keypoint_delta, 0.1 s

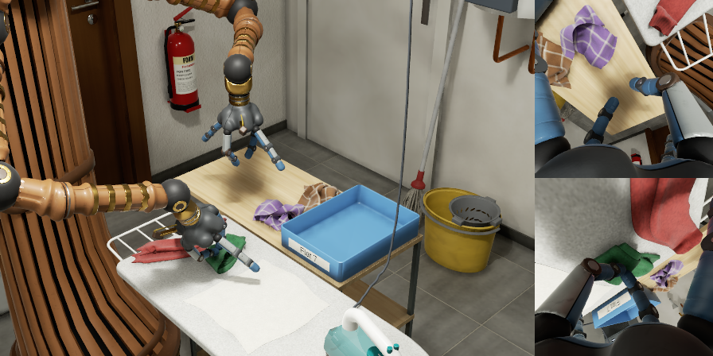R -161 1200 1625, 30 86 41, 57 -50 65, 0, tips 0 -9 175, 143 0 160, 0 6 174, -142 0 160. L -98 1086 1922, 0 100 0, -63 0 -78, 34, tips 0 27 179, 146 0 157, 0 -27 179, -146 0 158. Base. Camera 2124, -1 52 86, 100 2 0

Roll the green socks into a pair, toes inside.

R510494510476514474483516483t500514491i492500506m500480486r508500506 L501500500497501497503501504i500500500m500500500r500500500 B500500500
